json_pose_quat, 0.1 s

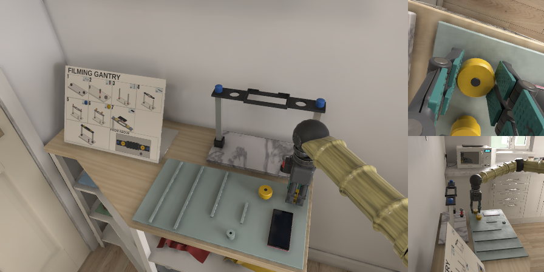R 824 -174 41, 0 0 -100, -96 -27 0, 39. Camera 232 -277 765, 61 44 -66, 56 -83 -5
{"arm": {"position": [0.824, -0.174, 0.041], "rotation": [0.002, -0.795, 0.606, 0.000], "gripper": 0.039}}

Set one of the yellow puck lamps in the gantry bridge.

{"arm": {"position": [0.824, -0.173, 0.049], "gripper": 0.030}}
